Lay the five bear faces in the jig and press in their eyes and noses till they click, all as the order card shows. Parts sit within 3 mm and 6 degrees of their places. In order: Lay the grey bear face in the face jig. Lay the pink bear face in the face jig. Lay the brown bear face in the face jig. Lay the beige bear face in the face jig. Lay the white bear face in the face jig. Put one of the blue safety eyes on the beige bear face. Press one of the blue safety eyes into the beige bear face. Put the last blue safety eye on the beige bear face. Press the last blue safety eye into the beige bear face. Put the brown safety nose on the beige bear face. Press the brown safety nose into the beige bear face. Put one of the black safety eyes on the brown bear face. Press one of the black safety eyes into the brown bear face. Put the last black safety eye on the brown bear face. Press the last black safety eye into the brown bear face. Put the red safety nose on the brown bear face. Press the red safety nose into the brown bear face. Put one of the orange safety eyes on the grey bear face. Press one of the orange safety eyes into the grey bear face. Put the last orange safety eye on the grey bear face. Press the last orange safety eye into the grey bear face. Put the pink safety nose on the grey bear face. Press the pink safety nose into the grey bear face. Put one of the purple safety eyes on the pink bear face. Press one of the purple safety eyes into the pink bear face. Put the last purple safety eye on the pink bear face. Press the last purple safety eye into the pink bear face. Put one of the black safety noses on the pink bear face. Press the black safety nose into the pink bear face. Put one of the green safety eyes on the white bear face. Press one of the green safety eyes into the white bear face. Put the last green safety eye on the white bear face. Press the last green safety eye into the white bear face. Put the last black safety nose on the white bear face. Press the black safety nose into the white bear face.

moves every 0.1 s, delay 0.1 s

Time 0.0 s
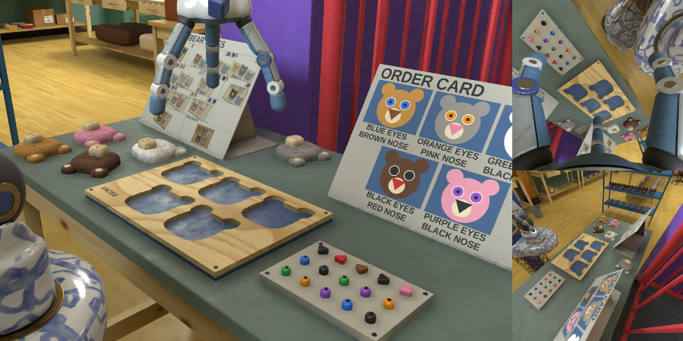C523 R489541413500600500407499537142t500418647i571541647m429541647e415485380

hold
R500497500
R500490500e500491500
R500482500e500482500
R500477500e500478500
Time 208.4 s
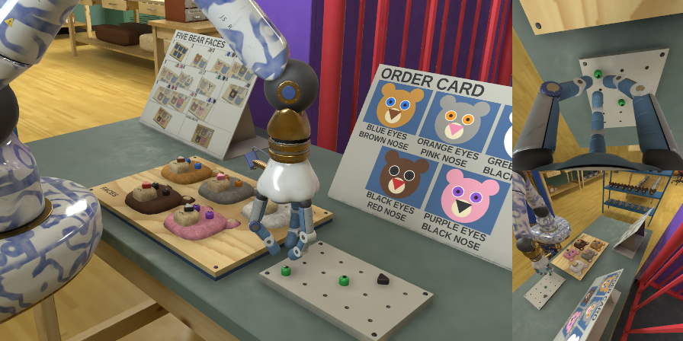C523 R513606429500600500599500512019t500483646i515509647m485509647e456486435

R500504501
R500509501
R500516500
R500520500
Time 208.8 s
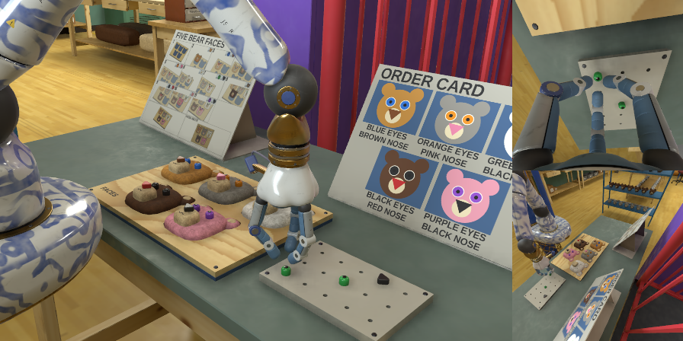C523 R513610429500600500599500513019t500483646i515509647m485509647e458488435

R500517500
R500512500
R500506500
hold
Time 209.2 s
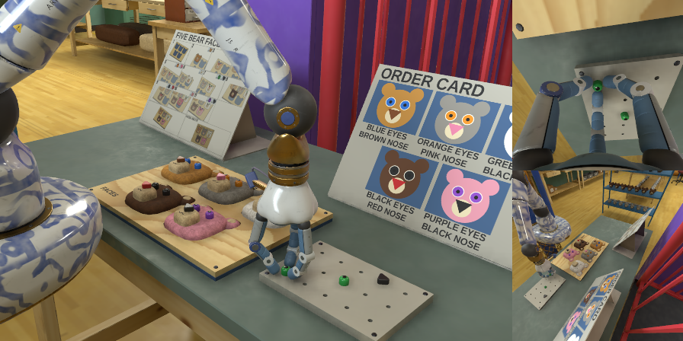C523 R513615430500600500599500513018t500483646i515509647m485508647e460490435

hold
Rt500504500i496498500m504498500
hold
Rt500504500i496498500m504498500
Rt500499500i499500500m501500500
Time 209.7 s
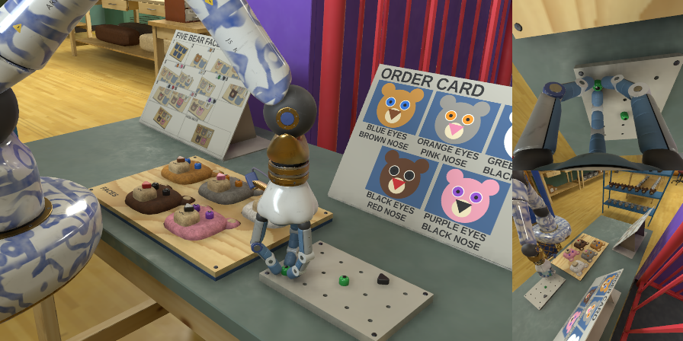C523 R513615430500600500599500513013t500486647i513507647m487507647e461490435

Rt500505498i492496496m508496496
Rt500511494i486492491m515492491
Rt500515492i482490488m519489488
hold
R500500500t500513493
R500498500
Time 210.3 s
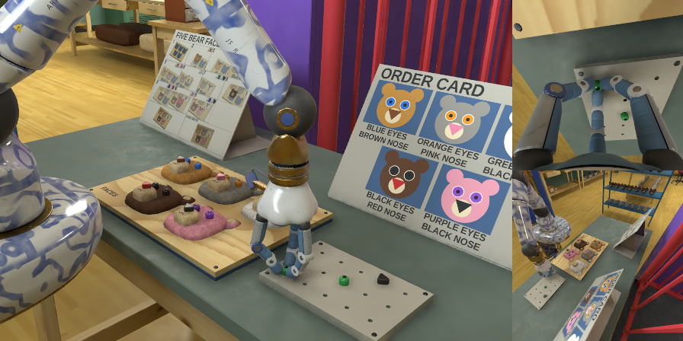C523 R513615430500600500599500513010t500487645i511506645m489506646e461490435

R500496500
R500494500
R500492500
R500490500
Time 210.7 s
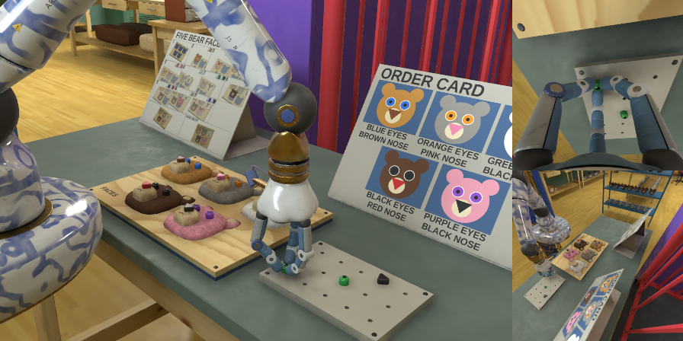C523 R513614430500600500599500513010t500487645i511506645m489506646e460490435

R499488505
R499488514
R498488529
R497487544
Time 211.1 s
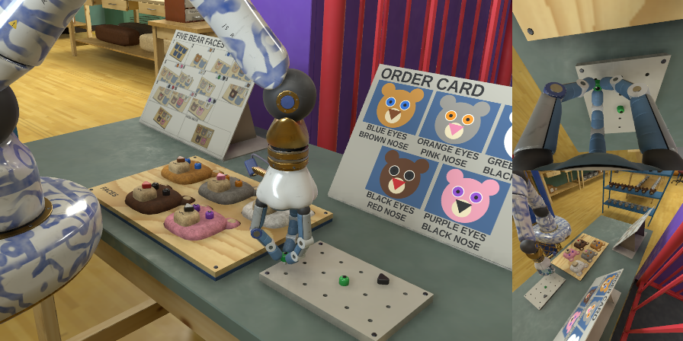C523 R513609432500600500599500513009t500487645i511506645m489506646e457487437

R496487555
R497486560
R496487561500500500500
R496490561
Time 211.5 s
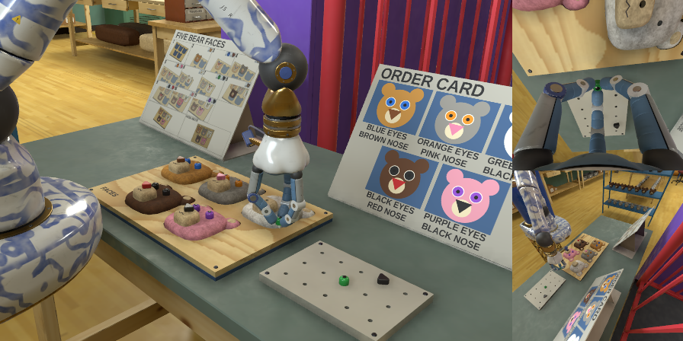C523 R511602457500600500599500513009t500487645i511506645m489506646e451485449

R496496558
R496503553
R498508540
R499511523
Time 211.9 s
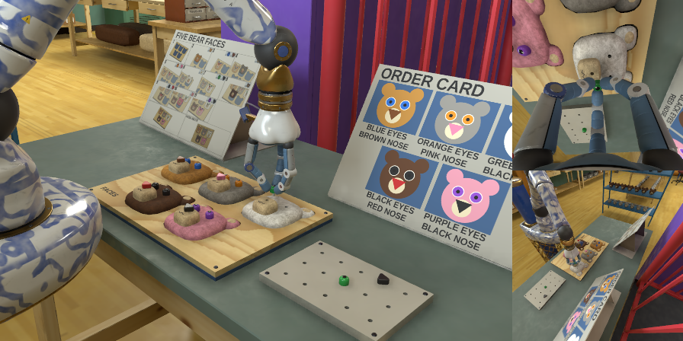C523 R509601479500600499599500513009t500487645i511506645m489506646e450487457

R499510509
hold
R500501500
hold
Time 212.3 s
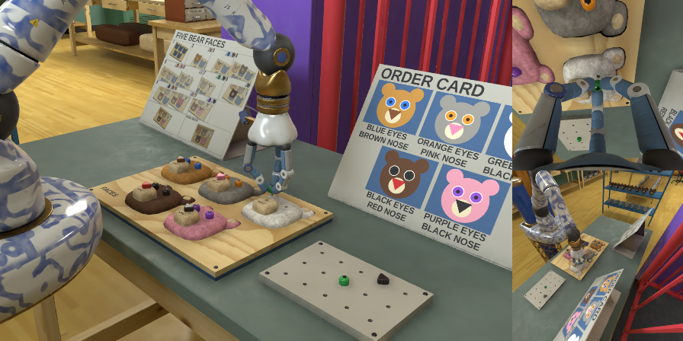C523 R508605485500600500599500513009t500487645i511506645m489506646e451490461

hold
R500501500t500511495i486492492m514491491
R499503502t500509496i489494494m512492493
R499504502t500507496i491495495m510493494
R499505501t500507497i492495496m509494495
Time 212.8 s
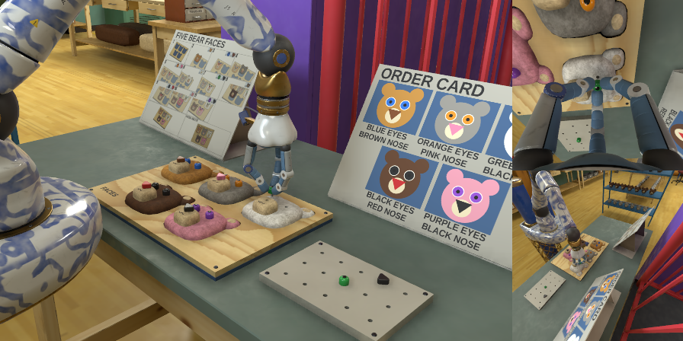C523 R508606485500600500599500513010t500487646i511506646m489506646e451490461

R500505500t500506497i492496496
R500505500i493496496m508495495
R500505500m508495496
R500505500i493497497m507495496
